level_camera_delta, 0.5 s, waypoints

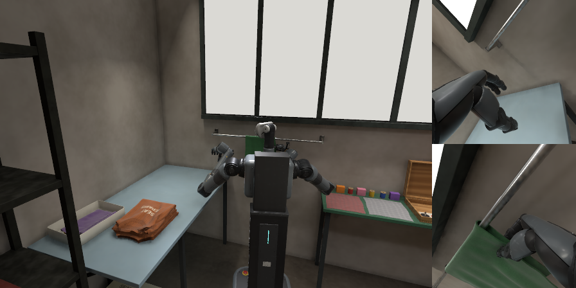R 485 546 1979, -85 0 53, 53 0 85, 1, tips 16 35 125, 24 52 125, 6 53 126, -13 48 121. L 7 624 1934, -16 90 40, 23 43 -87, 70, tips 17 -4 124, 27 -90 125, 6 -90 125, -17 -91 121. Base. Camera 1680, 0 26 97, 100 1 0

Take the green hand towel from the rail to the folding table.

R512500496500500500499t503524492i499488496m500492496r500500500 L500500500500500500501t500501500i500500500m500500500r500500500 B500500500
